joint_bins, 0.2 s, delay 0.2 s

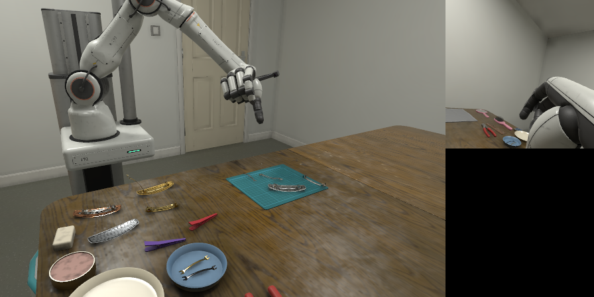R joints -68 32 100 -118 119 114, 522 381 206, 74 -25 -62, 37 -62 69, 42, tips 22 20 175, 22 106 167, 8 62 105, -14 57 94, -30 55 85. Torso joints 394. Camera 1123 -87 368, -80 48 -35, 51 86 2

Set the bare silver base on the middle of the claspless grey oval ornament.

131 127 130 130 107 113 46 128 130 125 129 123 129 128 128 128 128 128 128 128 128 128 128
